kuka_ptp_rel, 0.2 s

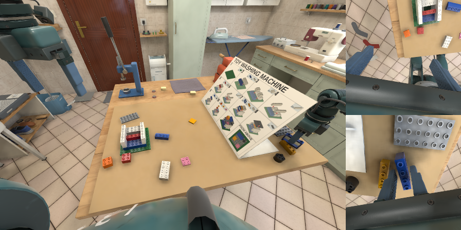R joints 94 54 -112 64 -80 74 -35, 536 -449 47, 0 0 -100, 68 -74 0, 26. L joints -6 121 32 113 128 -97 36, 333 328 336, 0 0 -100, 0 -100 0, 110. Torso joints 373. Base. Camera 112 14 488, 74 12 -66, 16 -99 0

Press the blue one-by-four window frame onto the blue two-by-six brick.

; hold
